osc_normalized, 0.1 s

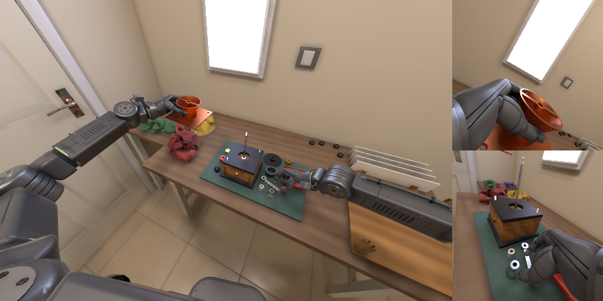R 472 -124 78, -15 41 -90, 94 35 0, 16, tips 13 19 105, 13 60 105, 5 36 62, -9 33 55, -18 33 50. L 626 250 291, 15 -96 -23, -98 -12 -15, 62, tips 12 1 105, 17 -81 107, 4 -67 107, -10 -71 102, -25 -91 84. Base. Camera 134 15 573, 70 12 -70, 18 -98 0

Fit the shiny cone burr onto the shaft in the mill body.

[-0.003, 0.019, -0.040, 0.000, 0.000, 0.000, 0.58, 0.000, 0.000, 0.000, 0.000, 0.000, 0.000, 0.000, 0.000, 0.000, 0.000, 0.000, 0.000, 0.000, 0.000, 0.000, 0.000, 0.000, 0.000, 0.000, 0.000, 0.000, -0.18, 0.000, 0.000, 0.000, 0.000, 0.000, 0.000, 0.000, 0.000, 0.000, 0.000, 0.000, 0.000, 0.001, 0.010, 0.005, 0.000, 0.000, 0.000]
